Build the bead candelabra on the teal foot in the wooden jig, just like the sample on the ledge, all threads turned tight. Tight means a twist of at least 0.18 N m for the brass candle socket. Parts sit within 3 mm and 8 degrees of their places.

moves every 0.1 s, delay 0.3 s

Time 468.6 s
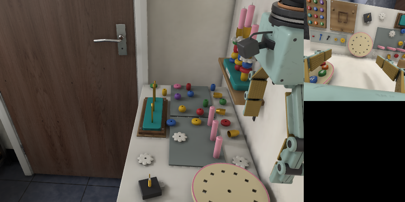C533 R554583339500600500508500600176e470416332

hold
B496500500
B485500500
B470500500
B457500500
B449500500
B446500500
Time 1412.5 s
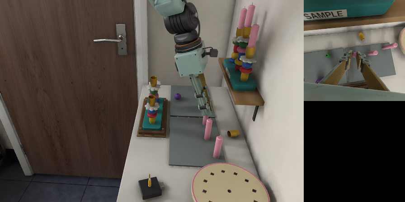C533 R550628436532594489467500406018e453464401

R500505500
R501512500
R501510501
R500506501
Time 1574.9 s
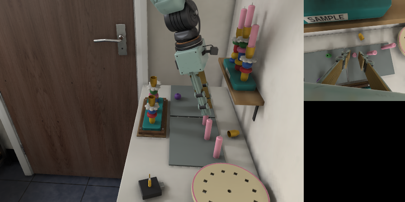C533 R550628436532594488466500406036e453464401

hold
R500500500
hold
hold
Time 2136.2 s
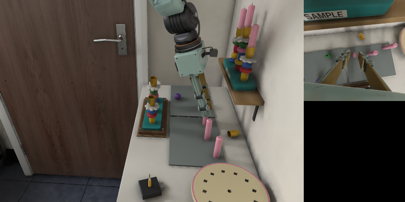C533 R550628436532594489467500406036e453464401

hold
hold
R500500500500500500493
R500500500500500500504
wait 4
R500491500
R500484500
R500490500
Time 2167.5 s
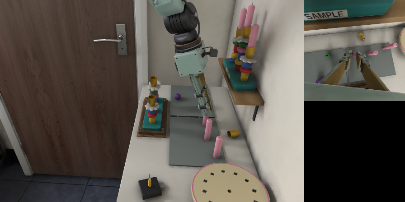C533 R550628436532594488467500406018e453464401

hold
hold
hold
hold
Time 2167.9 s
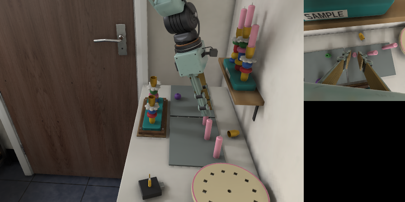C533 R550628436532594488467500406030e453464401

R500483500
R500468500500500500506
R499467500
R500481500
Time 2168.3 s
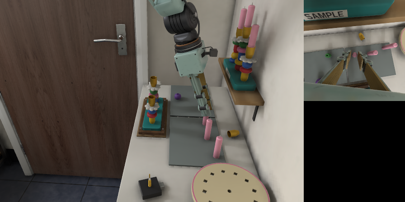C533 R550626436532594488467500406030e452462401

R500493500
hold
hold
hold
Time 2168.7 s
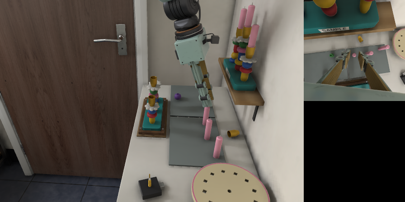C533 R549616436532594489467500406036e449456399

hold
R500500500
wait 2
R500515500
R500530500
R501533500
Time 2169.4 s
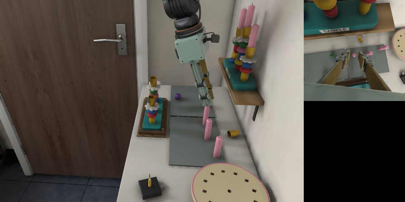C533 R549616436532594488467500406036e449456399

R500523499
R500510500
hold
hold
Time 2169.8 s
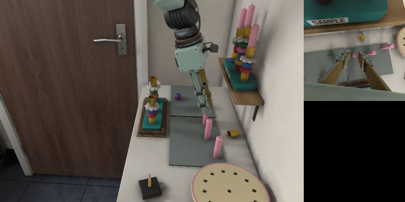C533 R550627436532594488467500406036e453463401

R500499500501500500478
hold
hold
hold
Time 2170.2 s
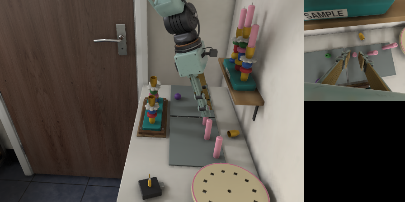C533 R550628436532594489467500406036e453464401

hold
hold
hold
R500500500500500500493
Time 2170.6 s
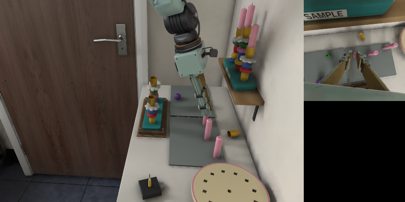C533 R550628436532594489467501406019e453464401

R500500500500500500504
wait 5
R500491500
R500484500
R499490500
R500504500
R500512500
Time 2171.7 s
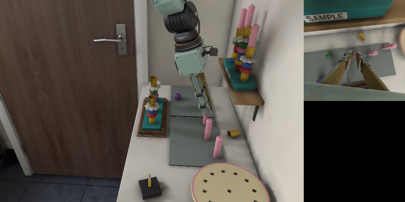C533 R550624436533594489467501406019e452462400

R500510500
R500506500
hold
hold
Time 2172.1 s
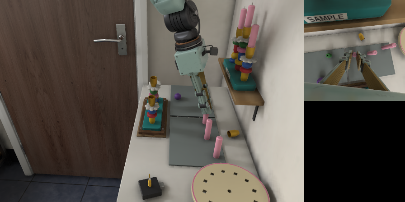C533 R550628436532594489467500406019e453463401

hold
R500500500499500500511
hold
R500500500500500500500
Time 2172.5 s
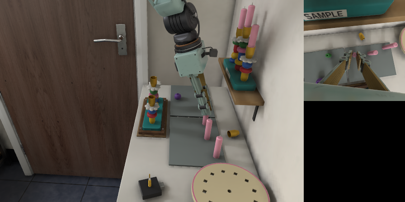C533 R549628436532594489467500406019e453464401

hold
hold
hold
hold
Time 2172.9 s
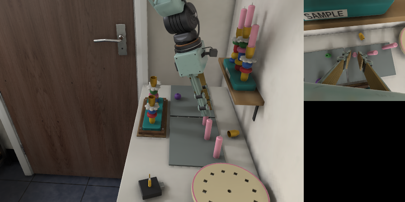C533 R550628436532594489467500406030e453464401

R500483500
R500468500500500500506
R499467500
R500481500
R500493500
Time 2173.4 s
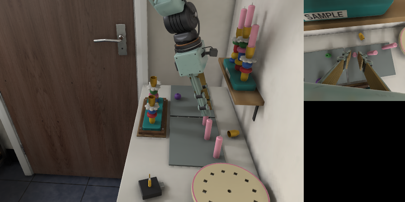C533 R550624436533594489467500406030e450459400

hold
hold
hold
hold
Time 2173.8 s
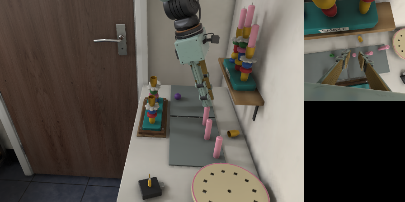C533 R549616436532594489467500406036e449456399

hold
R500515500
R500530499
R501533499
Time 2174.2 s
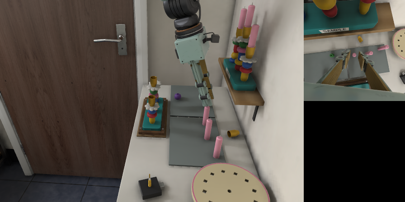C533 R549616436532594489467500406036e449456399

R500522499
R500510500
hold
hold
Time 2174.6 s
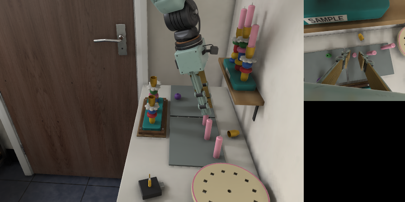C533 R550627436532594489467500406036e452463401

R500499500500500500478
hold
hold
hold
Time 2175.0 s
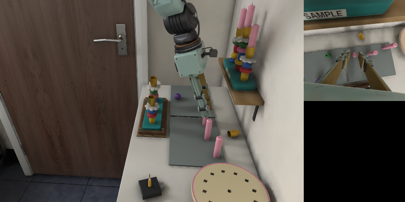C533 R550628436532594489467500406036e453464401

hold
hold
R500500500500500500493
R500500500500500500504
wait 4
R500491500
R500484500
R499490500
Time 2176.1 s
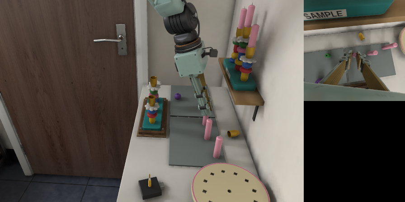C533 R550628436532594489467500406018e453464401

R500504501
R501512501
R501510501
R500506500
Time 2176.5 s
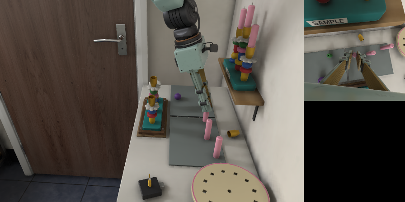C533 R549625436532594489467500406018e452462401

hold
hold
hold
R500501500500500500511
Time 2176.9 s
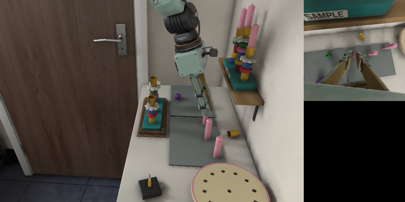C533 R550628436532594488467500406018e453464401

R500500500
hold
hold
hold
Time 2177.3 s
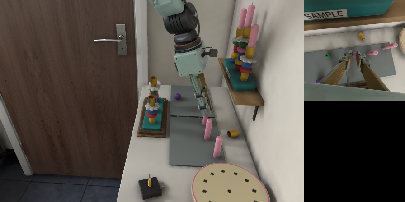C533 R550628436532594489467500406024e453464401

hold
R500483500
R500468500500500500506
R499467500
R500480500500500501500
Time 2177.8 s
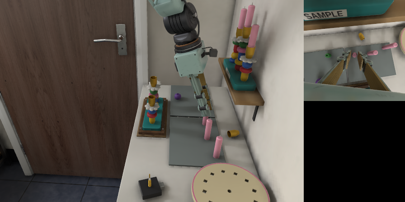C533 R549628436532594489467500406030e452462401

R500493500
hold
hold
hold
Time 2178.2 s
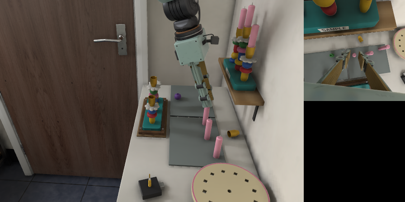C533 R549616436532594489467500406036e449456399

hold
hold
hold
R501515500
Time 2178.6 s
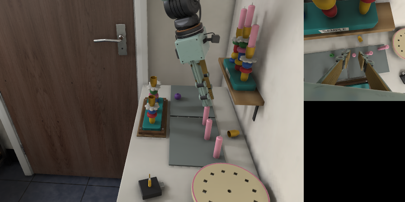C533 R549616436532594489467500406036e449456399

R501529500
R501533500
R499522500
R499510500
hold
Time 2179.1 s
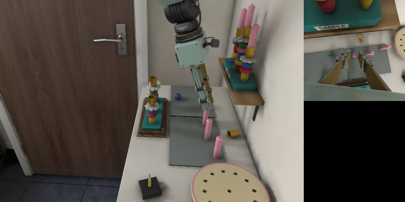C533 R550624436532594488467500406036e452462401

hold
R500500500500500500478
hold
R500500500
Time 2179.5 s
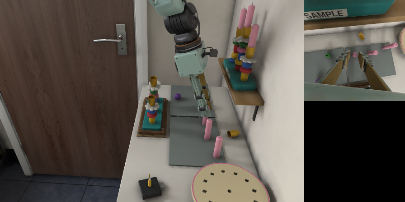C533 R549628436532594489467500406036e453464401

hold
hold
hold
R500500500500500500493
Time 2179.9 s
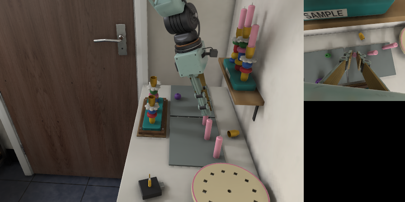C533 R549628436532594489467500406019e453464401

R500500500500500500504
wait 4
R500491500
R500484500
R500490500
R501504500
R501512500
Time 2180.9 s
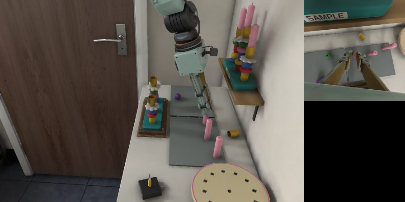C533 R549624436532594489467500406018e452462401

R500510500
hold
R500502500
hold
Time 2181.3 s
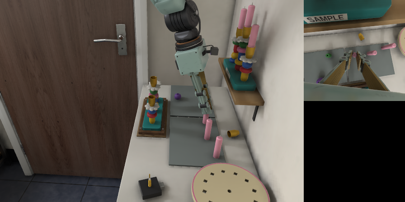C533 R550628436532594489467500406018e453464401

hold
R500500500500500500511
R500500500
hold
hold
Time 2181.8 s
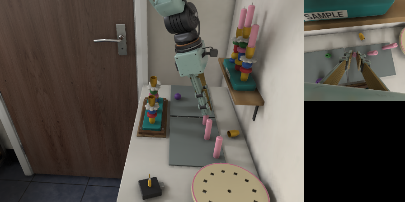C533 R550628436532594489467500406018e453464401

hold
hold
hold
hold
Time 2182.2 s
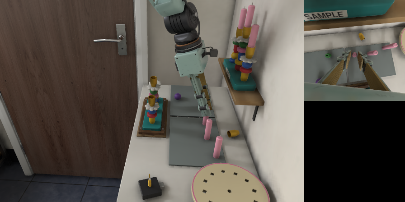C533 R550628436532594489467500406030e453464401

hold
hold
hold
hold
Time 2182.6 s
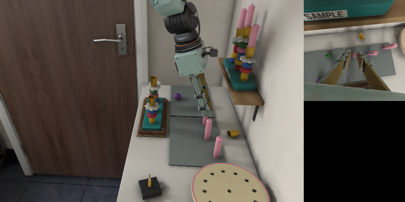C533 R550628436532594489467500406030e453464401

hold
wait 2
R500483500
R500468500500500500506
R499467500
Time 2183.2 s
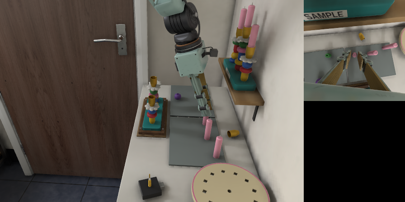C533 R550628436532594489467500406030e453464401

R500481500
R500493500
hold
hold
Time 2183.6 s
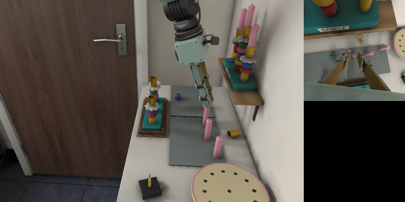C533 R549616436532594489467500406036e449457399

hold
hold
hold
R500515500
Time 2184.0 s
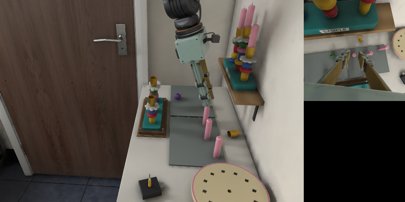C533 R549616436532594489467500406036e449457399

R500530500
R501533500
R500522499
R500509500
hold
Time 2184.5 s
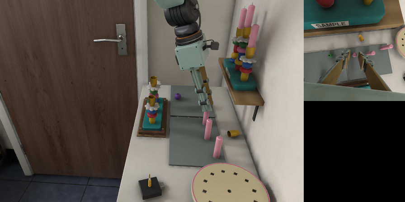C533 R550626436532594488467499406036e452462401

R499501500
R499500500500500500478
hold
hold
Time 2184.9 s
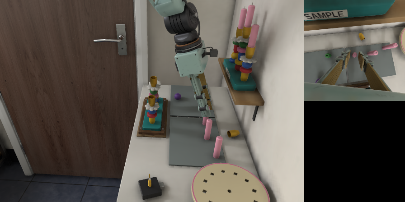C533 R550628436532594489467500406036e453464401

hold
hold
hold
hold
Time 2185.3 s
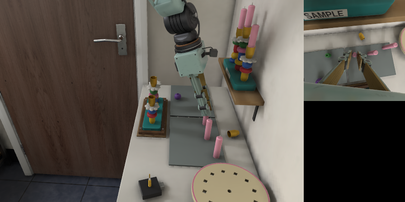C533 R549628436532594489467500406019e453464401

R500500500500500500493
R500500500500500500504
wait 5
R500491500
R500484500
R499490500
R500504500
R501511500
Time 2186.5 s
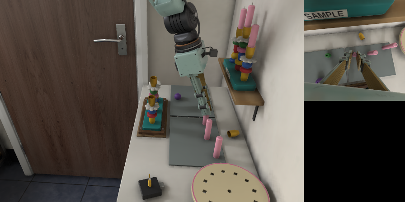C533 R549624436532594489467500406018e452462401

R500510500
R500506500
hold
hold
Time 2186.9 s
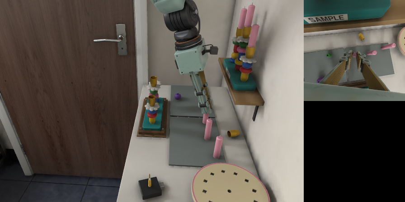C533 R549627436532594488467500406018e453463401

R500500500
R500501500500500500511
hold
hold
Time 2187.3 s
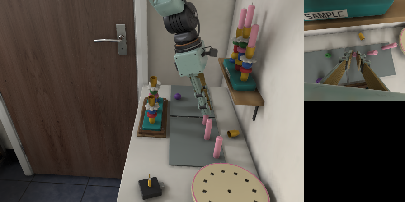C533 R549628436532594489467500406018e453464401

hold
hold
hold
R500483500
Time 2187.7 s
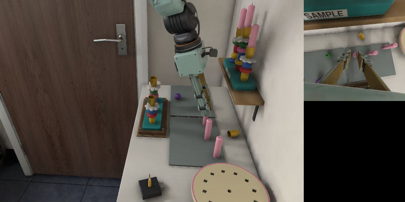C533 R549628436532594489467500406030e453464401

R500468500500500500506
R499466500
R501480500
R501493499
hold
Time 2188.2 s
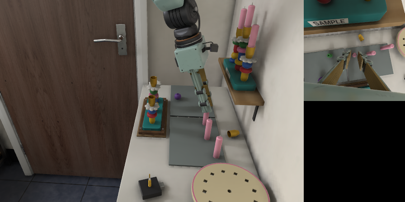C533 R549619436533594489467500406030e449457399

hold
hold
hold
hold
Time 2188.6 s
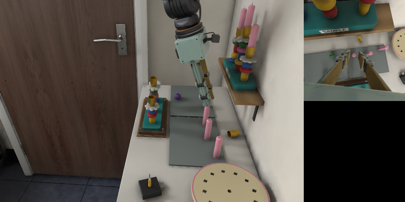C533 R549616436532594489467500406036e449456399

R500516501
R500530501
R501533500
R500522499
R500510500
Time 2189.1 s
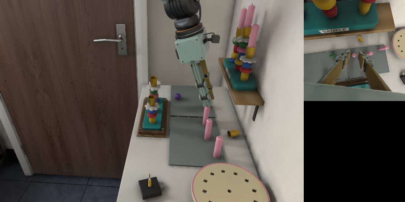C533 R549620436532594489467500406036e451460400

hold
hold
R499499500500500500478
hold
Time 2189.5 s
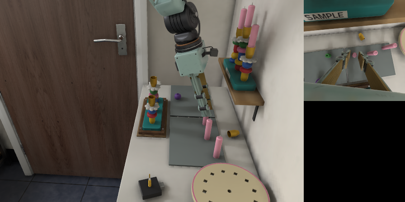C533 R550628436532594488467500406036e453464401

R500500500
hold
hold
hold
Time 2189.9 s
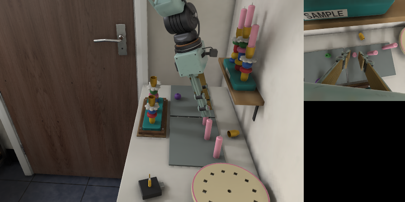C533 R549628436532594488467500406028e453464401

hold
R500500500500500500493
R500500500500500500504
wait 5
R500491500
R500484500
R499490500
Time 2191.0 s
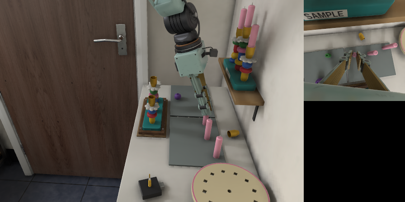C533 R550628436532594488467500406018e453464401

R500504500
R501512500
R500510500
R500506500
